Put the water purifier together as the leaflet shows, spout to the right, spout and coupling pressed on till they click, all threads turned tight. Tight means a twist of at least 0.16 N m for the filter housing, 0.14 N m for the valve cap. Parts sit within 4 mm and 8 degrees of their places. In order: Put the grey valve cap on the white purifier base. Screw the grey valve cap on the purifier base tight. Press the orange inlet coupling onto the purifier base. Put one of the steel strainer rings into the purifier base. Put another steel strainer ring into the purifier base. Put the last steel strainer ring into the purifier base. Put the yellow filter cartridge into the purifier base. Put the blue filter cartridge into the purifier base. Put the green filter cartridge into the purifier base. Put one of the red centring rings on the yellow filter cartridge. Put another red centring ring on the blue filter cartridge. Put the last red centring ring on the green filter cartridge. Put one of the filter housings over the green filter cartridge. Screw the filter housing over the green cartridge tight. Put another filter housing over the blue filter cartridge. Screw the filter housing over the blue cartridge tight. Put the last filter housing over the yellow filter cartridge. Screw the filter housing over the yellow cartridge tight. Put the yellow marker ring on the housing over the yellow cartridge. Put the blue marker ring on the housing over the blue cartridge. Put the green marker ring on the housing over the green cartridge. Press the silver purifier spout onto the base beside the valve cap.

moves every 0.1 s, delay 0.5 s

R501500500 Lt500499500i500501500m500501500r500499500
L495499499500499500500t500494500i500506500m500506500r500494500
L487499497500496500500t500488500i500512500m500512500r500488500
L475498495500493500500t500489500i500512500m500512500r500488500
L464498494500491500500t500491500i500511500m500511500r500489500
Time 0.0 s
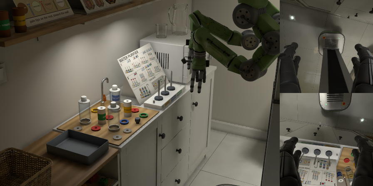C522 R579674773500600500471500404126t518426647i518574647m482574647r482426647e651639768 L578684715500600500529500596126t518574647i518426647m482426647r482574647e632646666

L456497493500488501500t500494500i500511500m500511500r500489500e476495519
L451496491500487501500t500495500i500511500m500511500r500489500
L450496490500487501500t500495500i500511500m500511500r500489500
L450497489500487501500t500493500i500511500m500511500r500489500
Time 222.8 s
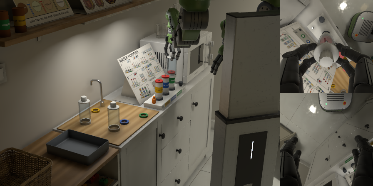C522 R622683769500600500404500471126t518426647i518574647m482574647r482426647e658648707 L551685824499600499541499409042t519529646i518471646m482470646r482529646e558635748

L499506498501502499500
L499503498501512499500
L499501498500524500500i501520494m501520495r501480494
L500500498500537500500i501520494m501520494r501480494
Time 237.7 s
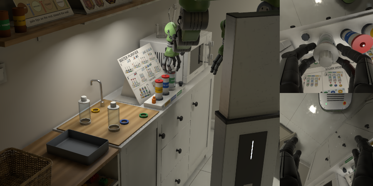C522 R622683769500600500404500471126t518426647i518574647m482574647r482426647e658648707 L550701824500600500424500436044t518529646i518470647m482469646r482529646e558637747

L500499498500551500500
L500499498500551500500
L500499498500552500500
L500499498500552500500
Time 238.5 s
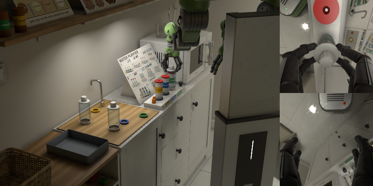C522 R622683769500600500404500471126t518426647i518574647m482574647r482426647e658648707 L550701824500600500429500571043t519529646i518470646m482470646r482529646e558636747

L500499498500551500500
L500499498500551500500
L500499497500551500500
L500499497500551500500
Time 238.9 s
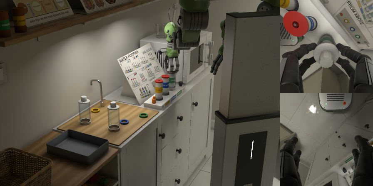C522 R622683769500600500404500471126t518426647i518574647m482574647r482426647e658648707 L550701824500600500498500600043t519529646i518471646m482470646r482529646e558634747

L500499498500551500500
L500499498500551500500e500498500
L500499498500551500500
L500499498500551500500
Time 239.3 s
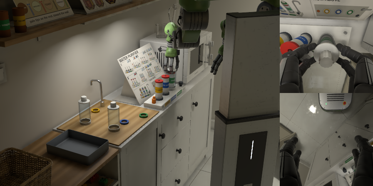C522 R622683769500600500404500471126t518426647i518574647m482574647r482426647e658648707 L550701824500600500561500580043t519529646i518471646m482470646r482529646e558633747

L500499498500550500500
L500499498500542500500
L500499498500531500500
L500499498500517500500
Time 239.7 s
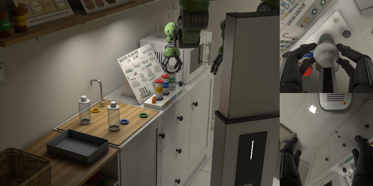C522 R622683769500600500404500471126t518426647i518574647m482574647r482426647e658648707 L550702824500600500600500506043t519529646i518471646m482470646r482529646e558632748

hold
hold
Lt500491498i500515496m500514497r500485496
Lt500497499i500505499m500505499r500495499
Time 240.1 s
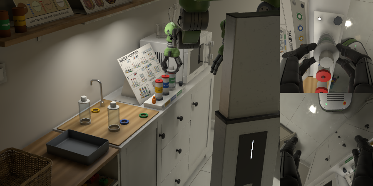C522 R622683769500600500404500471126t518426647i518574647m482574647r482426647e658648707 L550702824500600500585500447043t519529646i518471646m482470646r482529646e558630748

Lt500501500i500499500m500499500r500501500
Lt500501500i500499500m500499500r500501500
Lt500502500i500499500m500499500r500502500
Lt500502500i500498500m500498500r500502500
Lt500505500i500495500m500495500r500505500
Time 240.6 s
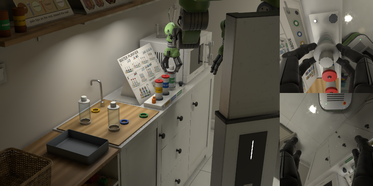C522 R622683769500600500404500471126t518426647i518574647m482574647r482426647e658648707 L550702824500600500582500443046t519531646i518469646m482468646r482531646e558630748

L500499498t500505500i500494500m500495500r500505500
Li500496500m500497500
hold
L500499499501499500500
L500499499501489500500
L500499498500476500500
L500499498500463500500
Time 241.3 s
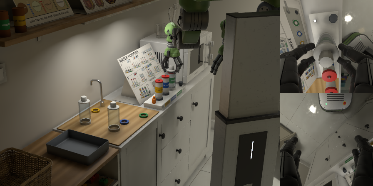C522 R622683769500600500404500471126t518426647i518574647m482574647r482426647e658648707 L550702824500600499582500443056t519536646i518464646m482464646r482536646e558630748

L500499499500453500500
L500499499500449500500
L500499499500448500500
L500499498500448500500
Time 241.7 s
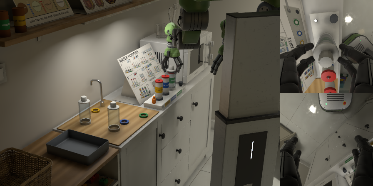C522 R622683769500600500404500471126t518426647i518574647m482574647r482426647e658648707 L550702824500600500591500458058t519537646i518463646m482463646r482537646e558631747

L500498498500448500500
L500499498500449500500
L500499499500449500500
L500499499500448500500
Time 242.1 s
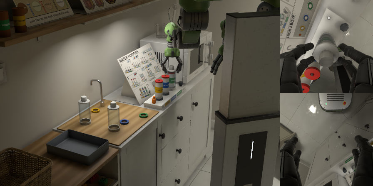C522 R622683769500600500404500471126t518426647i518574647m482574647r482426647e658648707 L550702824500600500598500520058t519537646i518463646m482463646r482537646e558632747

L500499499500448500500
L500500498500448500500
L500499498500448500500
L500499498500448500500
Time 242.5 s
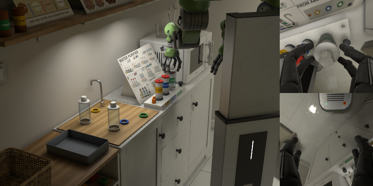C522 R622683769500600500404500471126t518426647i518574647m482574647r482426647e658648707 L550702824500600500556500583058t519537646i518463646m482463646r482537646e558634747

L500499499500449501500
L500499499500449500500
L500499499500448500500
L500500498500448500500
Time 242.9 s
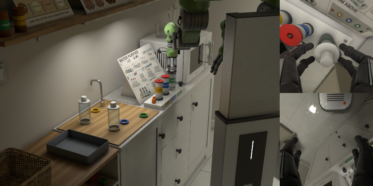C522 R622683769500600500404500471126t518426647i518574647m482574647r482426647e658648707 L550702824500600500472500596058t519537646i518463646m482463646r482537646e557636747

L500499498500448500500
L500499498500448500500
L500499499500448500500
L500499499500449500500
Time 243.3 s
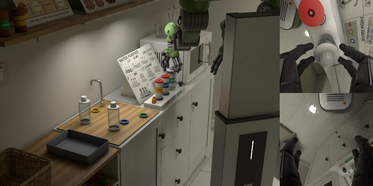C522 R622683769500600500404500471126t518426647i518574647m482574647r482426647e658648707 L550702824500600500419500558058t519537646i518463646m482463646r482537646e558636747

L500498499500449500500
L500499498500448500500
L500500498500450500500t499498500i500503500m500502500r500497500
L500499499500458500500t499496500i500505500m500505500r500495500
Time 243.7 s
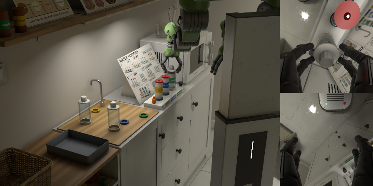C522 R622683769500600500404500471126t518426647i518574647m482574647r482426647e658648707 L550702824500600500401500484058t519537646i518463646m482463646r482537646e558637747

L500499499501468500500
L500499499501483500500t500496500i500505500m500505500r500495500
L500499498500494500500t500496500i500505500m500504500r500495500
Li500505500m500499500
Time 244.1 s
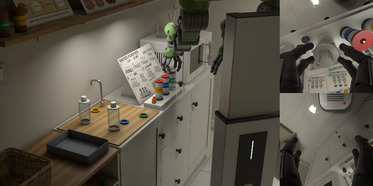C522 R622683769500600500404500471126t518426647i518574647m482574647r482426647e658648707 L550702824500600500440499420058t519537646i518463646m482463646r482537646e558637747

L500499498500502500500t500500501i500501500m500501500r500499500
L500499498500512500500t500496499i500509498m500510498r500492498
L500499498500524500500t500490498i500517496m500518496r500484496
L500499498500537500500t500486496i500522494m500522494r500479494
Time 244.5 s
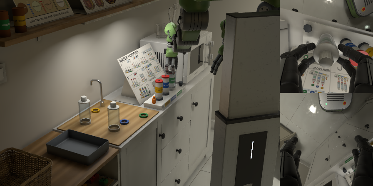C522 R622683769500600500404500471126t518426647i518574647m482574647r482426647e658648707 L550702824500600500475500403048t518532646i518468646m482467646r482531646e558638747

L500499498500547500500
L500499498500551500500t500488497m500520495
L500499498500551500500
L500499498500551500500
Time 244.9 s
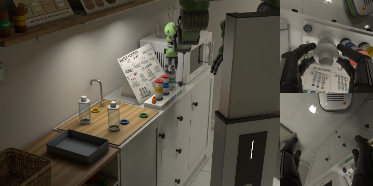C522 R622683769500600500404500471126t518426647i518574647m482574647r482426647e658648707 L550702824500600500464500407046t518531646i518469646m482468646r482530646e558638747

L500499498500552500500
L500499498500551500500
L500499498500551500500
L500499498500551500500
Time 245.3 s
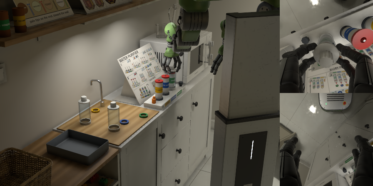C522 R622683769500600500404500471126t518426647i518574647m482574647r482426647e658648707 L550702824500600500409500459043t518530646i518470646m482470646r482529646e558637747

L500499498500551500500
L500499498500551500500
L500499498500552500500
L500499498500552500500
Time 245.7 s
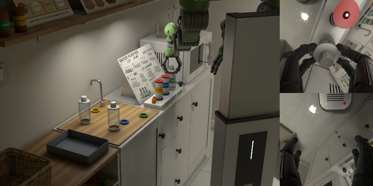C522 R622683769500600500404500471126t518426647i518574647m482574647r482426647e658648707 L550702824500600500406500534043t518530646i518471646m482470646r482530646e558636747

L500499498500551500500
L500499498500551500500
L500499498500551500500
L500499498500552500500
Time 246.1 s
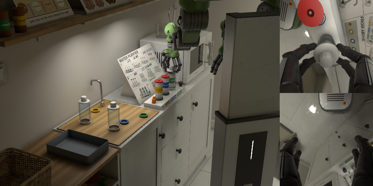C522 R622683769500600500404500471126t518426647i518574647m482574647r482426647e658648707 L550702824500600500456500590043t519530646i518471646m482470646r482530646e558635747

L500499498500552500500
L500499498500551500500
L500499498500551500500
L500499498500551500500e499498500
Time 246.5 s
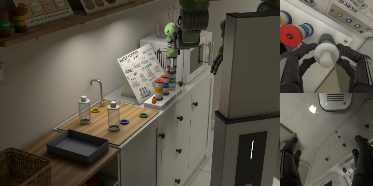C522 R622683769500600500404500471126t518426647i518574647m482574647r482426647e658648707 L550702824500600500521500598043t519530646i518471646m482470646r482530646e558634747

L500499498500550500500
L500499498500542500500
L500499498500531500500
L500499498500518500500
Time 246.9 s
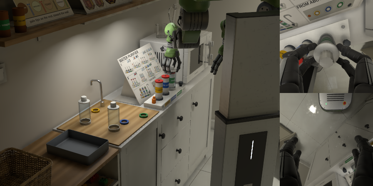C522 R622683769500600500404500471126t518426647i518574647m482574647r482426647e658648707 L550702824500600500583500556043t519530646i518471646m482470646r482530646e558632747

hold
hold
hold
Lt499494499i500510498m500509498r500489498
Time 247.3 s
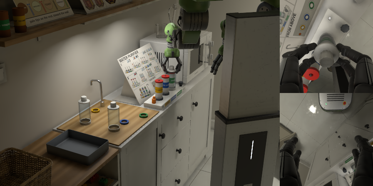C522 R622683769500600500404500471126t518426647i518574647m482574647r482426647e658648707 L550702824500600500600500493043t519530646i518471646m482470646r482530646e558632747

Lt499500500i500501500m500501500r500500501
Lt500501500i500499500m500499500r500501500
L500499498t500502500i500499500m500499500r500501500
Lt500502500i500499500m500498500r500502500
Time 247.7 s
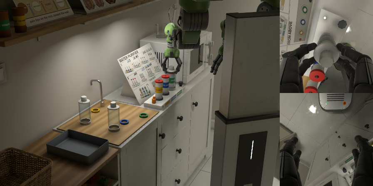C522 R622683769500600500404500471126t518426647i518574647m482574647r482426647e658648707 L550702824500600500599500484043t519530646i518470646m482470646r482530646e558632747

Lt500502500i500498500m500498500r500502500
Lt500505500i500495500m500495500r500504500
Lt499504500i500495500r500504500
hold
Li500499500
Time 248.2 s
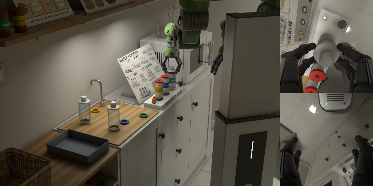C522 R622683769500600500404500471126t518426647i518574647m482574647r482426647e658648707 L550702824500600500599500483049t519533646i518468647m482468646r482532647e558632747

L500493498
L500483498
L499475498
L499471496500499500500
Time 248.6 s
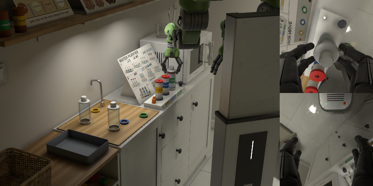C522 R622683769500600500404500471126t518426647i518574647m482574647r482426647e658648707 L550702824500600500599500483058t518537646i518463647m482464646r482536647e558632747

L493473488500495500500t500501500i500499500m500499500r500501500
L485480475499490500500
L478487463499485500500
L473491456499482500500r500501500e490520467
